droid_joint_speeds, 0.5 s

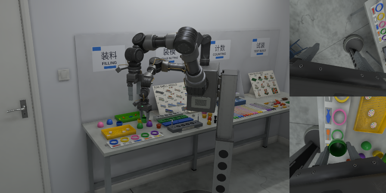R joints 97 -3 -113 94 -67 6 -57, 467 7 948, 0 0 -100, 90 -44 0, 52. L joints 0 138 4 108 -75 46 116, 356 524 1286, 0 0 -100, 0 -100 0, 110. Torso joints 802. Base. Camera -88 1756 1660, 29 -92 -28, -95 -30 0

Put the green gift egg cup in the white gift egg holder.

[0.00, 0.00, 0.00, 0.01, 0.00, 0.00, 0.01, 0.54, 0.00, 0.00, 0.00, -0.01, 0.00, 0.00, -0.01, 0.00, 0.000, 0.000, 0.000, 0.053]
